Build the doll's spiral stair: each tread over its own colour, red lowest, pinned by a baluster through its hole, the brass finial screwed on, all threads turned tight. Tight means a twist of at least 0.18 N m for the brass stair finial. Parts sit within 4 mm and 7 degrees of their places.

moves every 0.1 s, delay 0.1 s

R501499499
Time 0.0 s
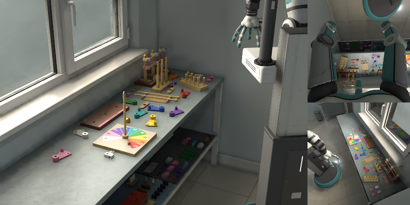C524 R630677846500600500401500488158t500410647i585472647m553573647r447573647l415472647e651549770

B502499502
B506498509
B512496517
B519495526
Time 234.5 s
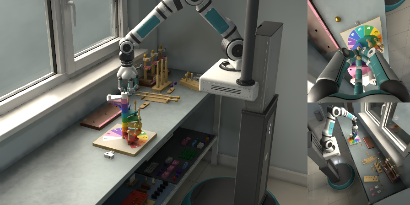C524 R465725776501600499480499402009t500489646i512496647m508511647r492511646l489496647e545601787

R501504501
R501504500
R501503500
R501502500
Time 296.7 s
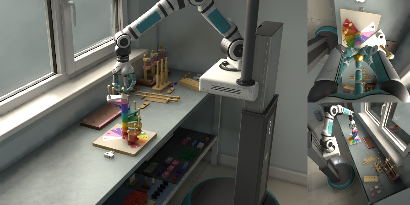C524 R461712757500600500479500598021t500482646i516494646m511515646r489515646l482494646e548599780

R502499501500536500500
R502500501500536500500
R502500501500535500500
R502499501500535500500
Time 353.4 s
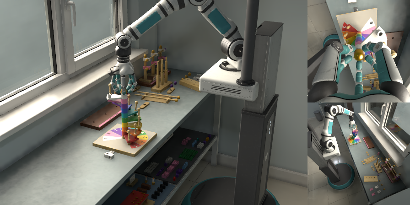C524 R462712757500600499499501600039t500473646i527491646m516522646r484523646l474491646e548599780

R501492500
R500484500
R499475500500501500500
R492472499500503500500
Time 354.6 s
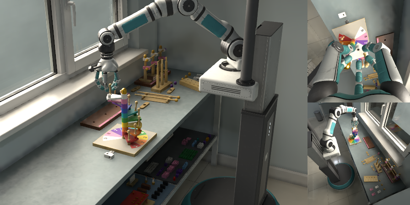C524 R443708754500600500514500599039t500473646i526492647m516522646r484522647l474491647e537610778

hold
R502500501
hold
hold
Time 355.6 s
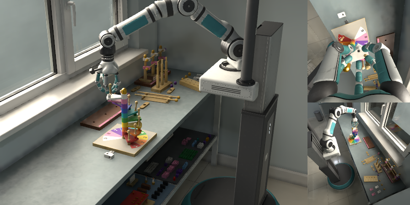C524 R443711754500600500513500599034t500475646i523492647m515521646r485520647l476492647e536611777

R501515499500499500500t500504500i495502500m497496500r503495500l505502500
R502514500t500504500i495502500m497496500r503495500l505502500
R502509501t500504500i494502499m497496500r504495499l506502499
R501504501t500504500i494502499m497496500r504495499l506502499
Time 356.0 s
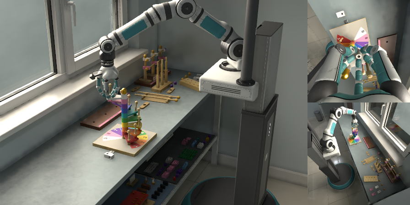C524 R443717753500600500513500599023t500480646i518495647m511516647r489515647l482495647e534613777

Rt500504500i495501500m497496500r503496500l505501500
Rt500504500i496501500m497496500r503496500l504501500
Rt500505500i495501500m497496500r502498500l500499500
R502499500t500505500i499500500m497495500r500500499l500500499
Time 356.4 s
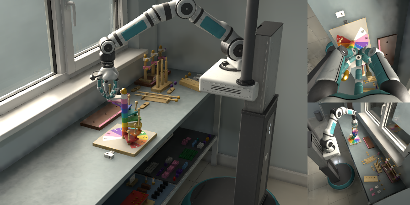C524 R443717753500600500513500599013t500485647i513496647m508512647r492512647l486495647e534613777

Rt500500499
R502499500500499500500t500504497i493502496m497495496r505493496l507502497
R502500499500498500500t500508495i487504492m494491492r508488493l512504494
R502500498500497500500t500512494i483506490m491488490r510486491l516506491
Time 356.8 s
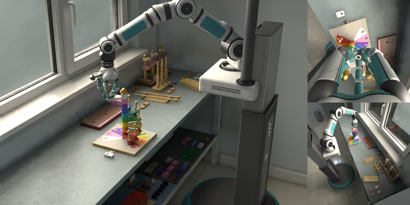C524 R443717753500600500511500599011t500485646i512495647m507510646r493511646l487495646e534614777

R502499498500496500500
R502499498500496500500l514505492
R502499498500497500500r508486491
R503499498500497500500
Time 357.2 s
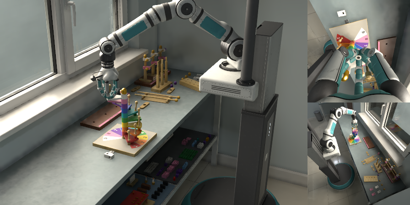C524 R443718752500600500506500600010t500486646i512496647m506510646r493511646l487496646e534614776

R503499498500496500500
R502499498500496500500
R502499498500496500500
R503499498500496500500
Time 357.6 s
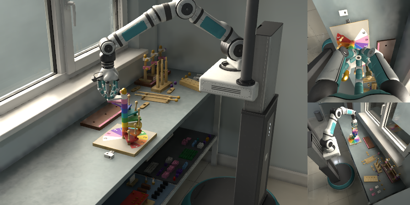C524 R444717751500600501500499600010t500486646i512496647m506510646r493511646l487496646e534614776

R503499498500497500500
R503499498500497500500m493487491r507486491l515504491
R502499498499496500500
R502499499
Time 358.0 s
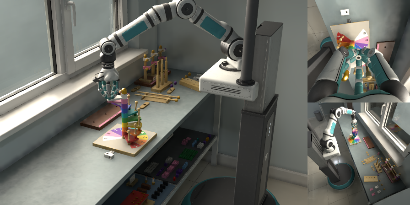C524 R444718750500600500494500600010t500486646i512496647m507510646r493511646l487496646e534614776

R502499500500499501500
hold
R501499501500502500500
R501499502500504500500
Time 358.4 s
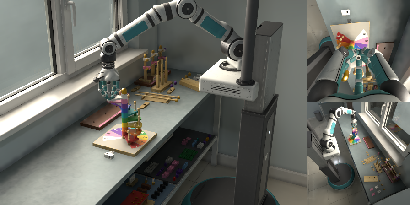C524 R444718750500600500495500600010t500486646i512496647m507510646r493511646l487496646e534613776

R501499503500504500500
R500499503500503500500
R500499503500502500500i485507490m493488492
hold
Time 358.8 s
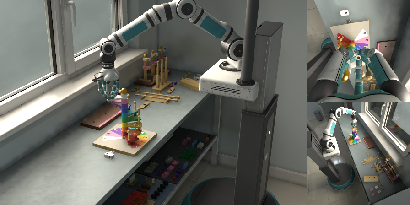C524 R444718751500600500499500600010t500486646i511496647m507510646r493511646l487496646e534614776

hold
hold
Rt500505497i492503496m496494496r504493496l508502496
Rt500499500i499500500m500499500r500499500l501500500
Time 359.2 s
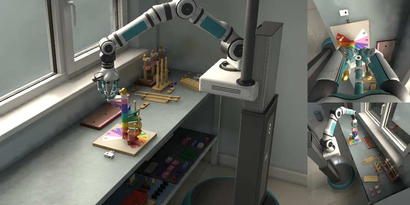C524 R444717751500600500499500600010t500486646i512496647m507510646r493511646l487496646e534614776

Ri501500500m501500500r500501500l499500500
R502499500m501500500r500501500
Rt500500499i501500499m501501499r500501499l500500499
R502498500t500499499r499501499l499500499
R501491500t500495500i505498500m503504500r496504500l495498500
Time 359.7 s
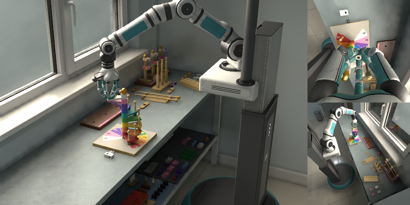C524 R444717751500600500499500600014t500484646i514495647m508512646r492513646l485495646e534613776

R502482500t500491500i510497499m505507500r494507500l491497500
R505474498500498500500t500489501i512496500m507509501r493508501l490497501
R511469497500496500500r495507500
R525471502500494500500r497504500
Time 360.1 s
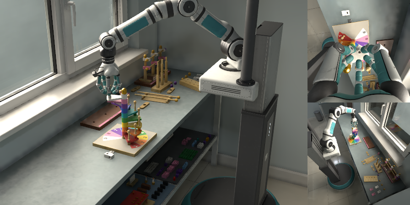C524 R446708750500600500496500600035t500473647i524492646m514520647r485521647l476492647e538609776

R538478509500495500500t500499500m502502500
R538491515500499500500
R530505518500503500500
R516518512500505499500
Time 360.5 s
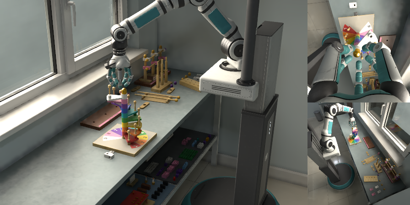C524 R460704756499600500494500600039t500472647i526491647m516522647r484522646l474492647e550598780

R506523505500505499500
R501519501500504500500
R502511501
R502504501500501500500
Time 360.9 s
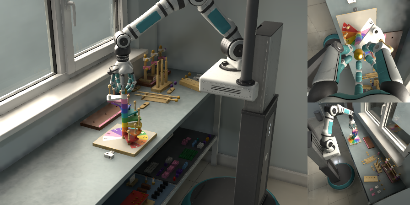C524 R461712757500600500500500600039t500472647i526491647m516522647r484522646l474492647e548599780

hold
hold
hold
Rt500504500i497501500m498497500r502497500l504501500
Rt500505500i495502500m497496500r502496500l506502500
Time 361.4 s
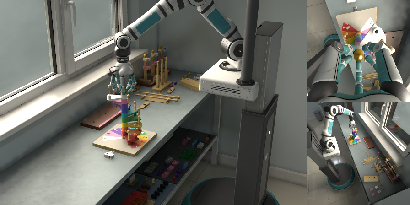C524 R461712757500600500500500600039t500472647i526491647m516522647r484522646l474492647e547600780

R502499500500501501500t500505500m497496500r503496500
Rt500505500i495502500m497496500r503496500l506502499
R501499500500501500500t500505500i495502500m497496500r503496500l506502499
R501499501500503500500t500505500i495502500m497496500r503496500l506502500
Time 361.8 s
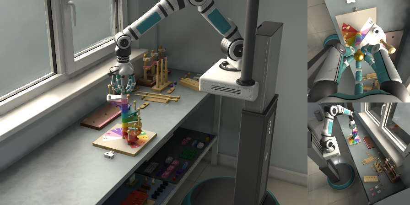C524 R461712757500600500502500600026t500480647i520494647m512517647r488517647l481494647e548600780

R501499501500513500500t500505500i495502500m499499500r503496500l501500500
R501499501500524500500t500501499i498500499m498498499r501499499l503501498
R501499501500529500500t500509495i487504493m491489493r507489493l515504492
R501499501500530500500t500515490i479507486m485482486r512481486l523507485
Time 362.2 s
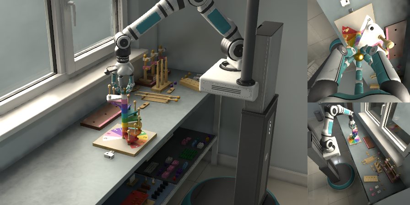C524 R461712757500600500531500595022t500482647i517493647m513515647r490517647l482495647e547600780

R502498500500529501500t500518489i478509485m483481484r512479485l525507484
R502498500500526501500t500519488i477510483m481480482r512476483l527506482
R502497501500516500500t500520488i476513482m478479480r512473481l529504481
R501497501500506500500t500521487i476515481m476480479r510471480l531502480
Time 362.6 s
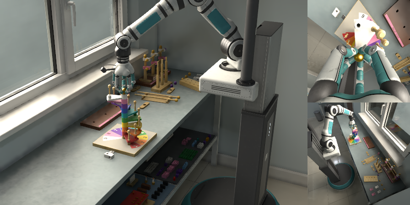C524 R461713757500600500562500578020t500483646i514491645m514512646r494517646l483498646e548600780

Ri476517481m475481480l531501480
Rr508471481l531500480
Ri477518481m475481480l532499480
Ri477519481m475482480r507470480l532498479
R501496500
R501495500i478520481m474482480r506469480l532497479
hold
Ri478521481r506468480l533496479
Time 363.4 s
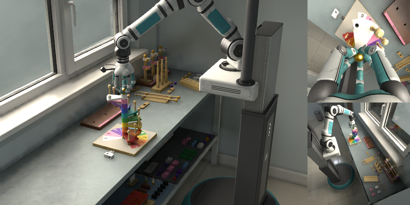C524 R461713757500600500562500578019t500483646i514491645m513512646r493517646l483497646e548600780

hold
Rt501521487i479522481m473483480r505468479l533495479
Rt501523485i476523478m472481477r507465476l536496475
Rt501524484i476524477m471481476r507464475l537495474
R501495500500504500500t501524484
R501495500500507500500t501524484i476524477r506464475l537495474
R501495501500508501500
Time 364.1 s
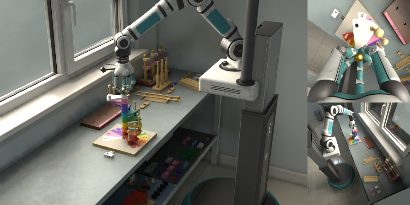C524 R461713757501600500565499576019t500483646i514492645m513513646r493517646l483497646e547600780

R502495501500509501500t501523484i477526477m471481476r505463474l537493474
R502495500500508500500
R501495500500506500500
R502499501500500500500t501523485i478528477m470482476r503462474l538492474
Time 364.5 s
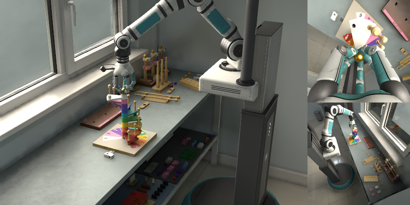C524 R461713757501600500570499571019t500484645i514492645m513512646r494517646l483497646e547600780

hold
Rt501523485m470483476r503461474l538492473
Rt501523485m469483476l537495473
Rt501523485
Rt501522486i478526478m471482477r504463475l537497474
R502498500t501511494i486511491m486489491r505480489l519501490
Rt500499500i499500500m500499500r500499500l501500500
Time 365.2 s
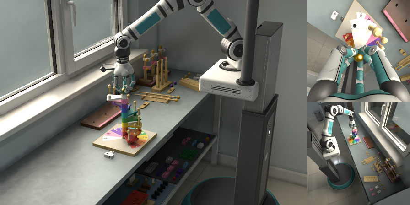C524 R461713757501600500568499574019t500483646i514492645m512513646r493517646l483494647e547600780

Ri501500500m500501500r499500500l500499500
Rr499500500l500499500
Rt500500499i501502499m499501499r499500499l500499499
Rt500499499i501502499m500501499r498500499l499499499
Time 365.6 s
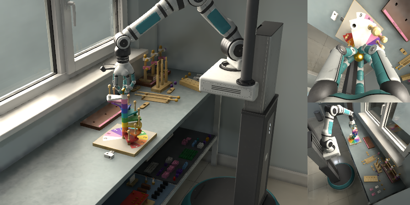C524 R461713757501600500569499572024t500481646i516490646m514514647r493520646l481494647e547600780

Rt500495499i506500499m502504499r495503499l495497499
Rt500490500i511500500m504509499r491506500l490496499
R502494501t500488501i515499501m505511500r489508501l489496500
R501487501t500489501i513498501m505511501r491507501l490497500
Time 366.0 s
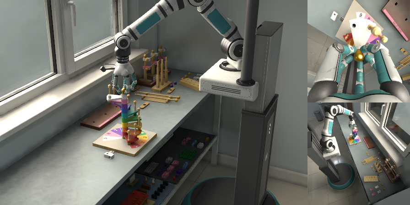C524 R462712757501600500569499572040t500472646i526490646m517521645r485524646l473491646e548600780

R502478500i507499501
R504470499
R508467497500499500500
R513469494500498500500i501500500
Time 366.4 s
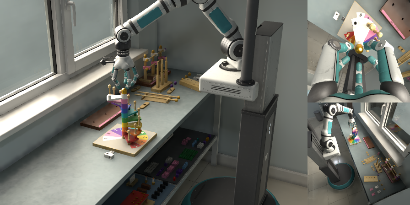C524 R463701756500600500569499572054t500465646i533489647m521528646r480529646l467489646e553596781

R520476490500497500500
R527484487500496500500
R531490485500495500500
R532493484500494500500
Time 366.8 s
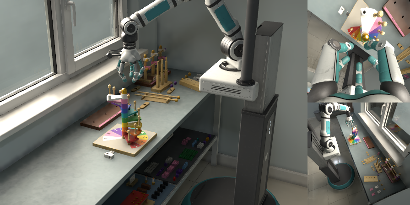C524 R473693751500600501565500576054t500465646i533489647m521528646r480529646l467489646e562590781

R530496485500495500500
R527498487500496499500
R520499491500496499500
R513499494
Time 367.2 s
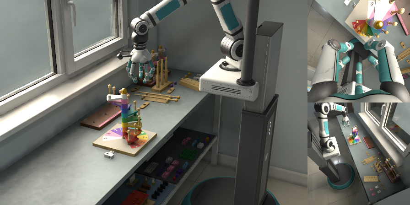C524 R484692745500600501559499581054t500465646i533489647m521528646r480529646l467489646e569587781

R507499497499499500500
R503499499
hold
hold
hold
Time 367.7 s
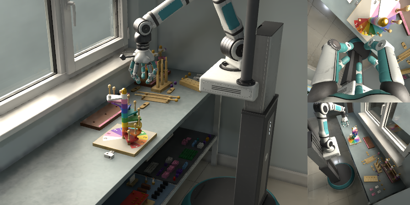C524 R486693744500600500558500581054t500465646i533489647m521528646r480529646l467489646e571587781

hold
hold
R501501501
hold
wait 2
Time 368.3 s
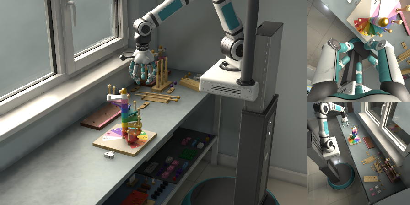C524 R486693744500600500558500581054t500465646i533489647m521528646r480529646l467489646e570587781

hold
hold
hold
hold
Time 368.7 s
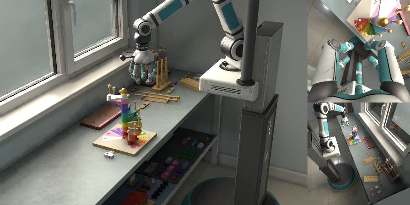C524 R486693744500600500558500581054t500465646i533489647m521528646r480529646l467489646e570587781

hold
hold
hold
hold
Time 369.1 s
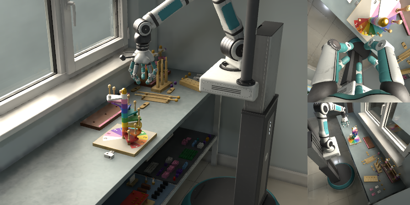C524 R486693744500600500558500581054t500465646i533489647m521528646r480529646l467489646e570587781

done
